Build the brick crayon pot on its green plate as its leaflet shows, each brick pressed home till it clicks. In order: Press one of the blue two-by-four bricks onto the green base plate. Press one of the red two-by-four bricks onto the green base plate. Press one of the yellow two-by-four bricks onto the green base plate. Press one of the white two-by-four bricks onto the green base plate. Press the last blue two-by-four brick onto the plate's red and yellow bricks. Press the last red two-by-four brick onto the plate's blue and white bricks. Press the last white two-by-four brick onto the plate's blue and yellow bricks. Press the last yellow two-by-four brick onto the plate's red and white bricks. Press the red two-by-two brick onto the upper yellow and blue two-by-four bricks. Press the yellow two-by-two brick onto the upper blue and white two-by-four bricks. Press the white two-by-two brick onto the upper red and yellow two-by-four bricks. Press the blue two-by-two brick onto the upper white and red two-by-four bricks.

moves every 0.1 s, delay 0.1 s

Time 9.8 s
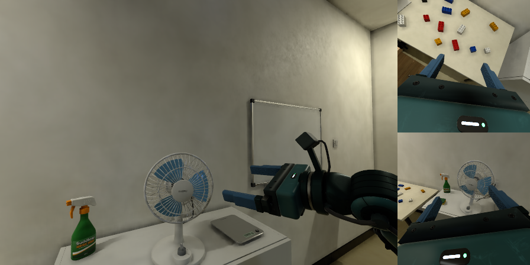C499 R525527350431508572567469568110e611578297 L355573272445567550568500573087e377592194 E483498

B500541469
B500541469
B500542469
B500542468
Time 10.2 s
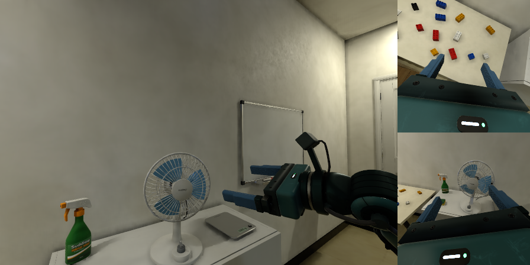C499 R525527350431508572567469568110e611578297 L355573272445567550568500573087e378592194 E483498

B500543468
B500543468
B500543468
B501543468
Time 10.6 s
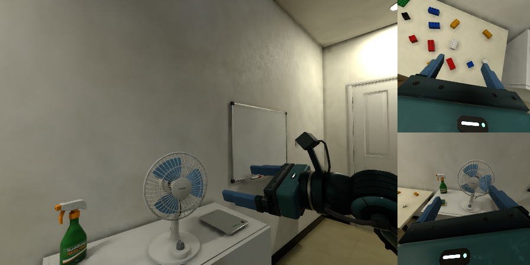C499 R525527350431508572567469568110e611578297 L355573272445567550568500573087e377592194 E483498

B501543468
B500543468
B500542468
B500541469
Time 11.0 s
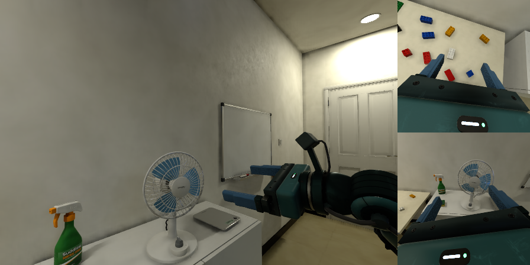C499 R525527350431508572567469568110e611578297 L355573272445567550568500573087e377592194 E483498

B500540470
B500540470
B500539471
B500539471
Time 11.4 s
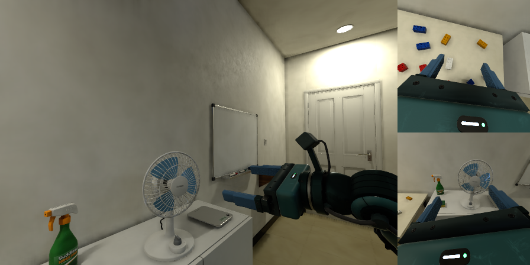C499 R525527350431508572567469568110e611578297 L355573272445567550568500573087e377592194 E483498

B500537472
B500536473
B500535474
B500534475
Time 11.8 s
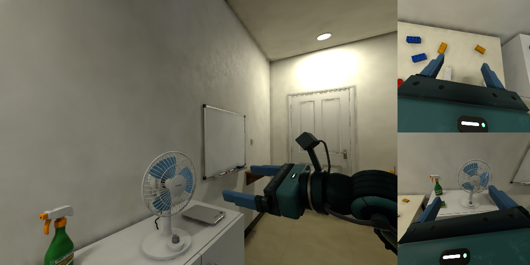C499 R525527350431508572567469568110e611578297 L355573272445567550568500573087e378592194 E483498

B500532476
B500531477
B500530477
B500528479
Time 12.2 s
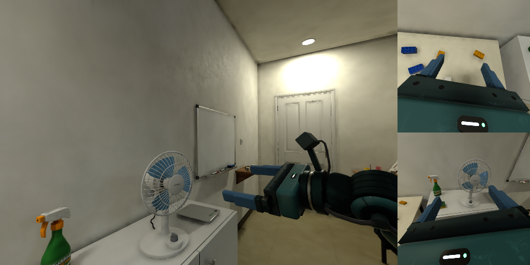C499 R525527350431508572567469568110e611578297 L355573272445567550568500573087e378592194 E483498

B500526480
B500524482
B500523483
B500521485
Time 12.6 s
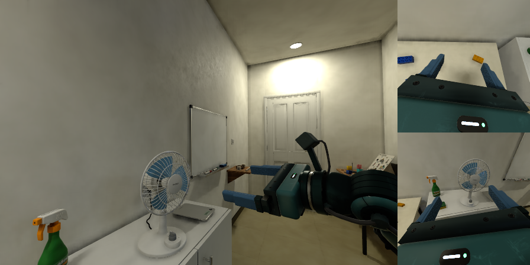C499 R525527350431508572567469568110e612578298 L355573272445567550568500573087e379592193 E483498

B500519486
B500517487
B500515488
B500513490
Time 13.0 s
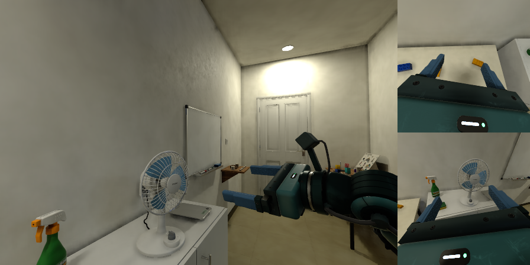C499 R525527350431508572567469568110e612578298 L355573272445567551568500573087e379592193 E483498

B500511492
B499509494
B499506495
B500504497
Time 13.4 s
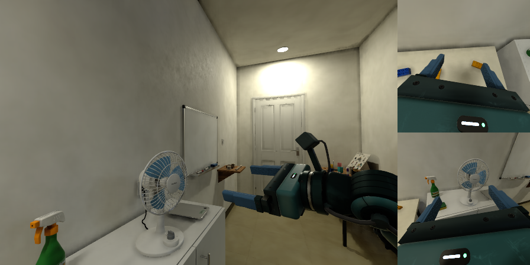C499 R525527350431508572567469568110e612578298 L355573272445567550568500573087e380592193 E483498

B500502498
hold
hold
hold
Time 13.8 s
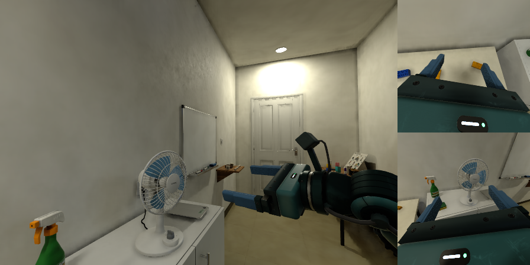C499 R525527350431508572567469568110e612578299 L355573272445567551568500573087e380592193 E483498

hold
hold
E502501
E515507
E539520
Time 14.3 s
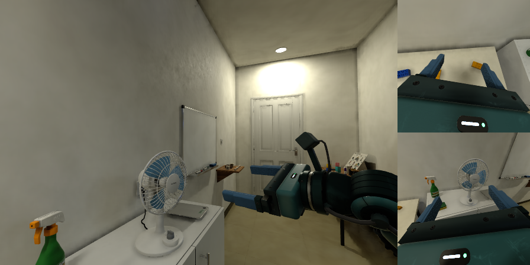C499 R525527350431508572567469568110e612578298 L355573272445567551568500573087e380592193 E483498

E572536
E604552
E632566
E650575
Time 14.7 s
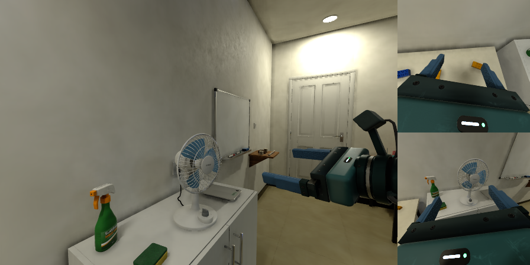C506 R553524340449508586581469551110e626575270 L369570304458567562583500555087e375589222 E496505

E660580
E659579
E647573
E625563
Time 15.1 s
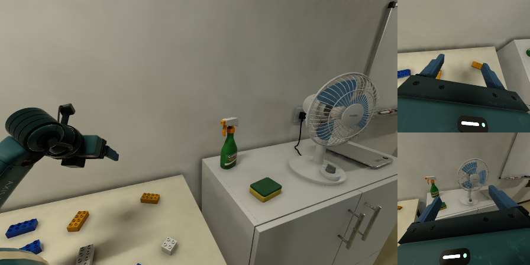C526 R615516279518508598594469485110e624567178 L453562372510567574599500487087e403581307 E538526

E595548
E560530
hold
hold
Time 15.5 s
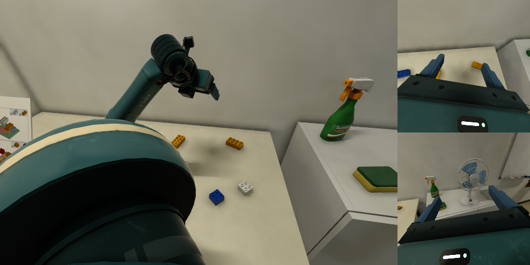C538 R626511233554508584581469450110e595562136 L513557381537567565587500450087e441576340 E561537

hold
hold
hold
hold
L492499495498497501500e495495500
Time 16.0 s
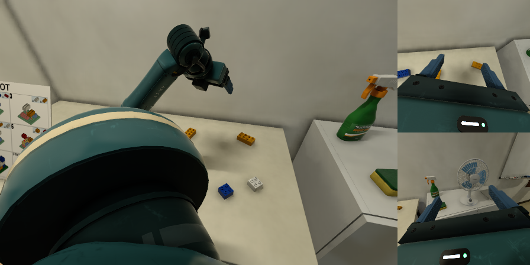C538 R626511230556508582580469448110e593562134 L516557381539567564585500448087e444576341 E562538

L482499490495494503500e490490500
L468500486492491504500e485489496
L457503487491488505500e480492491
L449510497492487504500e475501481
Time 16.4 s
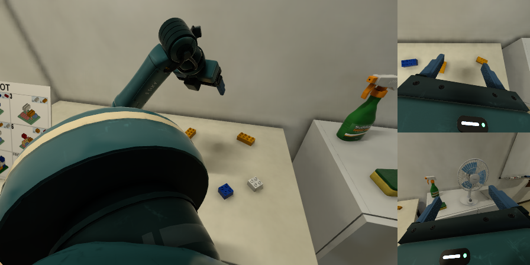C538 R626511230556508582580469448110e593562134 L504558376528574561591500458087e438573339 E562538

L447518509494487503500e470507472
L449525519496489501500e466509464
L454530525499490501500e466506461
L458532528501491500500e475509463
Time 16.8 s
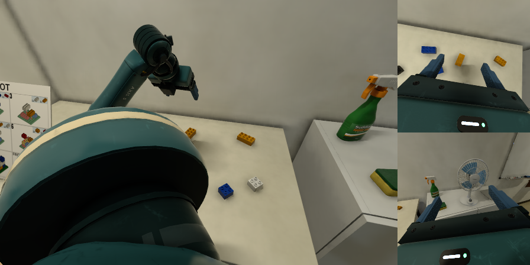C538 R626511230556508582580469448110e593562134 L484567383517578560596500473087e425575326 E562538

L462534530502493500500e485513467
L465537531502494500500e492516472
L467538532503494500500e495515476
L469539532504495499500
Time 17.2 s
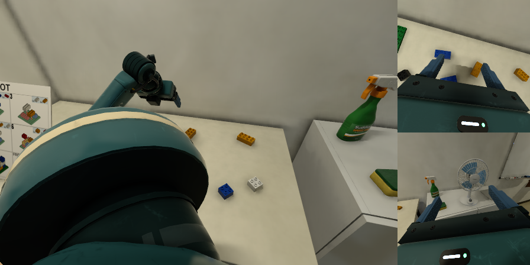C538 R626511230556508582580469448110e593562134 L469581395511577563598500483087e421581314 E562538

L471539531504496499500
L477536525503496500500
L483531520502497500500
L491524512502498500500
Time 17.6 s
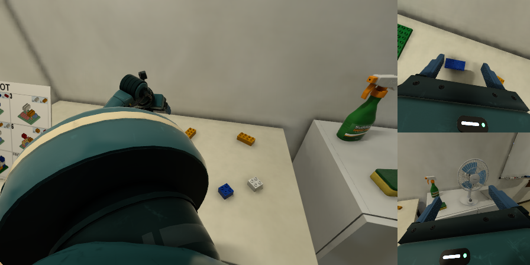C538 R626511230556508582580469448110e593562134 L459596406508574567599500488087e421585309 E562538

L495518507
L499510502
L500504501
hold
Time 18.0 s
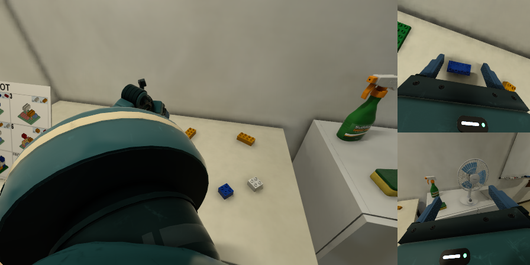C538 R626511230556508582580469448110e593562134 L457601408507573568599500489087e422587307 E562538

hold
hold
L498505499
L496511499
L496518499
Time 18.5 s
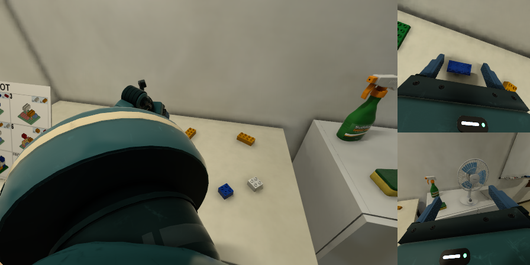C538 R626511230556508582580469448110e593562134 L457603408507573568599500489087e422588306 E562538

L498521499
L499518499
L500511500
L500506500
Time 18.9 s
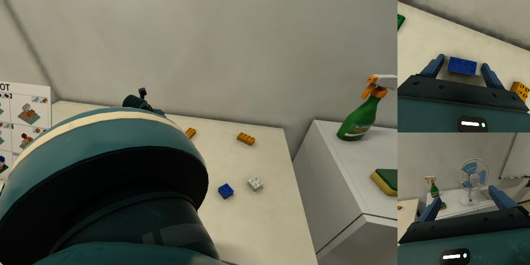C538 R626511230556508582580469448110e593562134 L456610408507573568599500489087e423590304 E562538

hold
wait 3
L500500500500500500460
L500500500500500500460
L500500500500500500460
